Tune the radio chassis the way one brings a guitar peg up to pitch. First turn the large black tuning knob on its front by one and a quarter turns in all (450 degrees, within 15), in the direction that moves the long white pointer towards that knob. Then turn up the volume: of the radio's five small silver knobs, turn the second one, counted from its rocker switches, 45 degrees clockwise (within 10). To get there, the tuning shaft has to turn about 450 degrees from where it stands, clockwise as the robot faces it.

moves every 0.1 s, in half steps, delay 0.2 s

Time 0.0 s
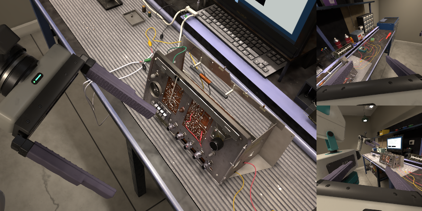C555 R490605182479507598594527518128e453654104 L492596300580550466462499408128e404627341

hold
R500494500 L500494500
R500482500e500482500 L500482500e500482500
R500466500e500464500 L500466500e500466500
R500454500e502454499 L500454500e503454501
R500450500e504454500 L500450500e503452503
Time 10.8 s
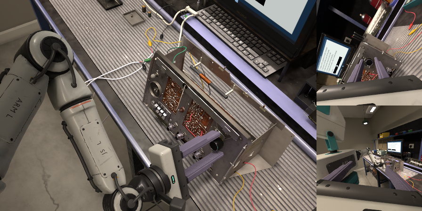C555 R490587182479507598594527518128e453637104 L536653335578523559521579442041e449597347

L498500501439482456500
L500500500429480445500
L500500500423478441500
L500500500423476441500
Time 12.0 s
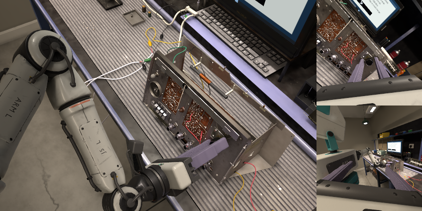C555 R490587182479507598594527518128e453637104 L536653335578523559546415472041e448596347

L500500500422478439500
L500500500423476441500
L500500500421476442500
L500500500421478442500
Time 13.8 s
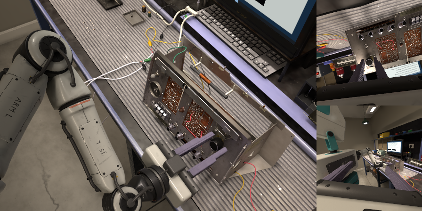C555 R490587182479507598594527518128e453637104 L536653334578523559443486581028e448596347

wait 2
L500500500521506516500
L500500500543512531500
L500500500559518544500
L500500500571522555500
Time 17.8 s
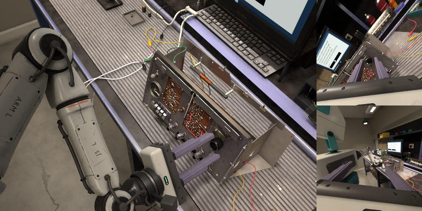C555 R490587182479507598594527518128e453637104 L532652332578523558533565431041e449595347

L441518543423476454500e436454507
L437540555420478463500
L438558557421482472500
L448568543435488479500
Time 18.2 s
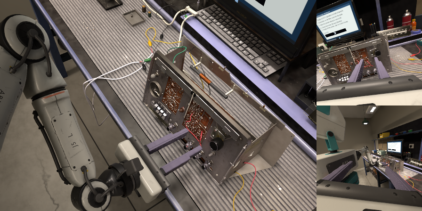C555 R490587182479507598594527518128e453637104 L519655338577528557558505419041e439589348

L460570525454492485500
L476560511476496492500
L486544503491498499500
L494524500
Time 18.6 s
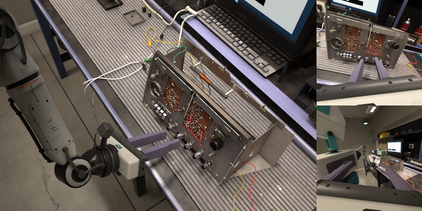C555 R490587182479507598594527518128e452637104 L509669346578540549562464431041e429580347

hold
L500500500
hold
hold
L505500502500500500483
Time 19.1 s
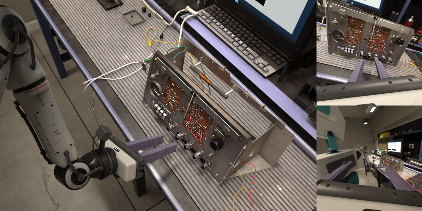C555 R490587182479507598594527518128e452637104 L508674346577541549563463432041e432583347

L508502505
L512504508
L515504512
L517504511502500499500
L517504511
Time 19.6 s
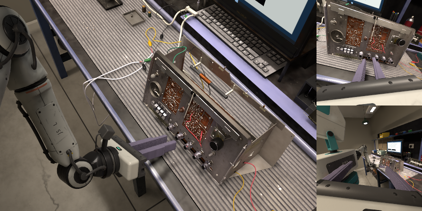C555 R490587182479507598594527518128e452637104 L509674347577541549563463432024e433584347

L517504511
L515504512
L512504510
L512504508
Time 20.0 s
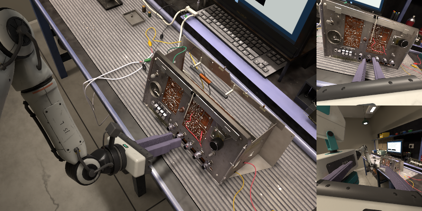C555 R490587182479507598594527518128e452637104 L513675350578540549562463431024e434585347

L509502507
L507502506
hold
L502500499
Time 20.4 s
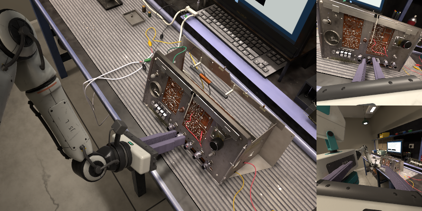C555 R490587182479507598594527518128e452637104 L516676352577540549563463431024e435585348

hold
hold
hold
L500500500500500500476
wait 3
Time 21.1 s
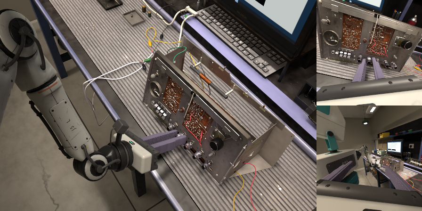C555 R490587182479507598594527518128e452637104 L516676352577540549563463431024e435586348

hold
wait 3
L500500500512504510500
L500500500527508520500
L500500500538510528500
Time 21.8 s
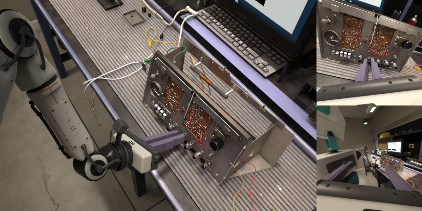C555 R490587182479507598594527518128e452637104 L516676352577540549563463431014e435586348

L500500500547512536500
L500500500551514539500
L500500500550516537500
L500500500542514532500
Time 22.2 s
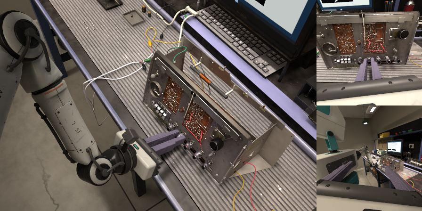C555 R490587182479507598594527518128e452637104 L516676352572542555562497421014e438587348

L500500500531510525500
L500500500516506513500
hold
hold
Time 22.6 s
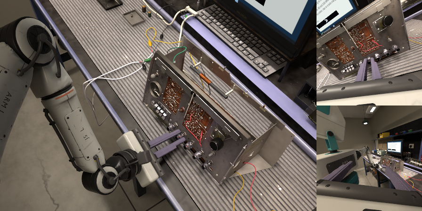C555 R490587182479507598594527518128e452637104 L516676352568540562550536421014e442589347

L500500500500500500510
hold
hold
hold
hold
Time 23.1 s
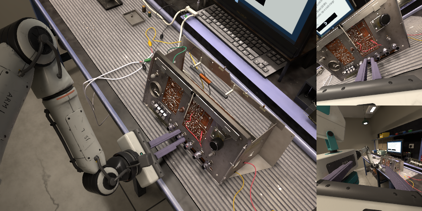C555 R490587182479507598594527518128e452637104 L516676352567540562549539422022e442590347

hold
L488498492
L476494481
L462488472
L453486466e489500500
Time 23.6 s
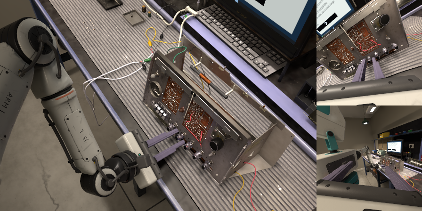C555 R490587182479507598594527518128e452637104 L514676351568540562549538422024e442589347

L458488468
L470490477
L482496487
hold
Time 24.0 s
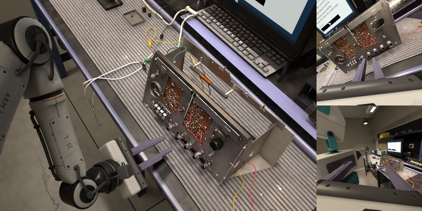C555 R490587182479507598594527518128e453637104 L505673344568540562549538422024e440589348

hold
hold
L493494494504502494540
L484488487508506488540
L477482479511510483540
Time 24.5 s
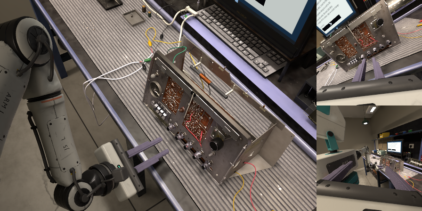C555 R490587182479507598594527518128e453637104 L504672343567540562549538422024e440589348

L471476474511512479540
L475478477510510481529
L481484484510506486500
L490492491505502492500
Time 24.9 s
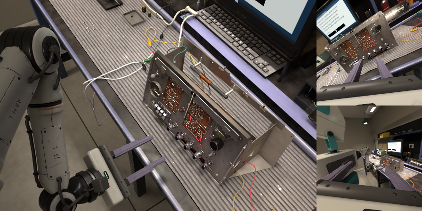C555 R490587182479507598594527518128e453637104 L499669339576527559548538421062e444593347

hold
hold
hold
hold
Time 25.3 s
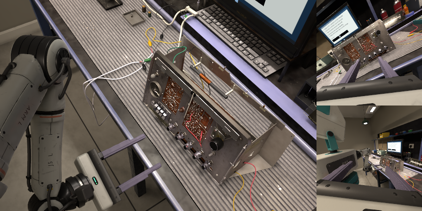C555 R490587182479507598594527518128e453637104 L496666337579519558549538421070e447597347

hold
hold
hold
hold
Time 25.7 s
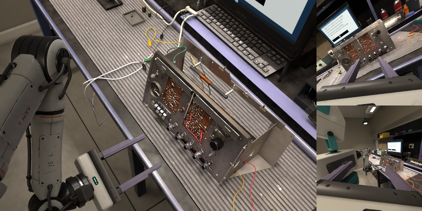C555 R490587182479507598594527518128e453637104 L497666337579519558549538421070e447597347

hold
hold
hold
hold
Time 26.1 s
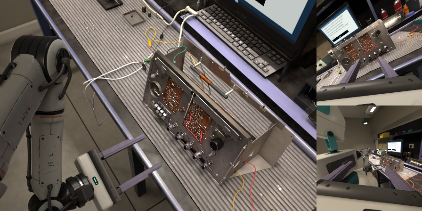C555 R490587182479507598594527518128e453637104 L497666337579519558549538421070e447597347

done
